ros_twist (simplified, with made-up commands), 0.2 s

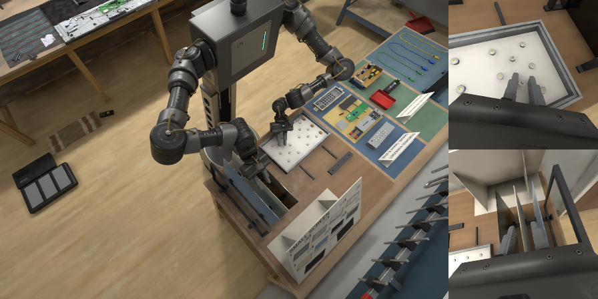R 563 -300 246, 66 0 -75, 0 -100 0, 32. L 436 -6 41, 58 -34 -74, -51 -86 0, 21. Base. Camera 689 -577 1121, -36 26 -90, 64 77 -3

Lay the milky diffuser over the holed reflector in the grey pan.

right_twist: {linear: {x: -0.078, y: 0.027, z: -0.067}, angular: {x: 0.01, y: 0.09, z: 0.02}}
right_gripper: {position: 0.029}
left_twist: {linear: {x: 0.008, y: 0.019, z: 0.061}, angular: {x: -0.01, y: 0.00, z: -0.04}}
left_gripper: {position: 0.025}
cmd_vel: {linear: {x: 0.000, y: 0.000}, angular: {z: 0.00}}
